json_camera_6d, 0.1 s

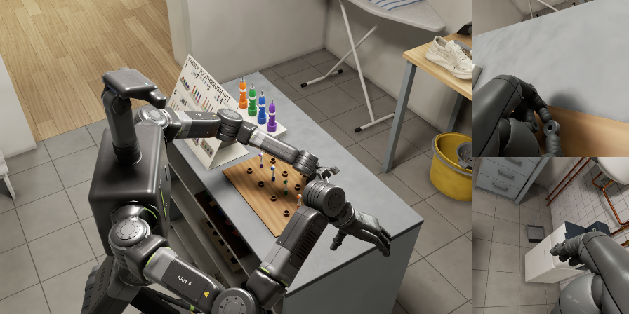R 299 216 1240, 3 73 68, 100 -5 1, 96, tips 15 -12 123, 21 106 124, 4 106 125, -13 107 122, -28 104 102. L 284 97 1921, 3 73 68, -27 66 -70, 6, tips 18 -31 106, 18 -60 108, 6 -44 72, -10 -40 65, -21 -39 58. Base. Camera 1398, -3 -73 -68
{"right": {"position": [0.299, 0.216, 1.240], "rotation": [-0.044, -0.677, 0.735, 0.999, -0.050, 0.014], "gripper": 0.096, "thumb": [0.015, -0.012, 0.123], "index": [0.021, 0.106, 0.124], "middle": [0.004, 0.106, 0.125], "ring": [-0.013, 0.107, 0.122], "little": [-0.028, 0.104, 0.102]}, "left": {"position": [0.284, 0.097, 1.921], "rotation": [0.961, 0.168, -0.218, -0.274, 0.659, -0.701], "gripper": 0.006, "thumb": [0.018, -0.031, 0.106], "index": [0.018, -0.060, 0.108], "middle": [0.006, -0.044, 0.072], "ring": [-0.010, -0.040, 0.065], "little": [-0.021, -0.039, 0.058]}, "base": [0.000, 0.000, 0.000]}

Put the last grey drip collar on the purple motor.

{"right": {"position": [0.299, 0.216, 1.239], "rotation": [-0.044, -0.677, 0.735, 0.999, -0.051, 0.013], "gripper": 0.096, "thumb": [0.015, -0.012, 0.123], "index": [0.021, 0.106, 0.124], "middle": [0.004, 0.106, 0.125], "ring": [-0.013, 0.107, 0.122], "little": [-0.028, 0.104, 0.102]}, "left": {"position": [0.278, 0.074, 1.916], "rotation": [0.961, 0.168, -0.218, -0.274, 0.659, -0.701], "gripper": 0.000, "thumb": [0.018, -0.034, 0.105], "index": [0.018, -0.056, 0.106], "middle": [0.006, -0.044, 0.069], "ring": [-0.010, -0.040, 0.062], "little": [-0.021, -0.040, 0.056]}, "base": [0.000, 0.000, 0.000]}
